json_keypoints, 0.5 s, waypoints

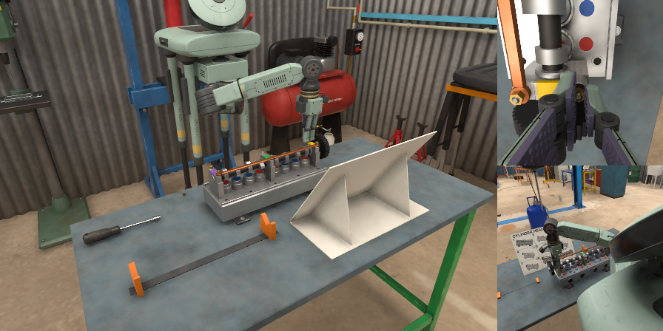R 687 73 174, 0 0 -100, -100 0 0, 7. Base. Camera 1553 -669 652, -77 44 -47, 51 86 -3
{"arm": {"points": [687.3, 73.0, 294.0, 701.0, 73.0, 174.1, 673.9, 73.1, 174.0]}, "base": [0.0, 0.0, 0.000]}

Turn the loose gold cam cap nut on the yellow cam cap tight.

{"arm": {"points": [688.3, 74.3, 294.0, 698.9, 65.7, 174.0, 678.0, 82.1, 174.0]}}
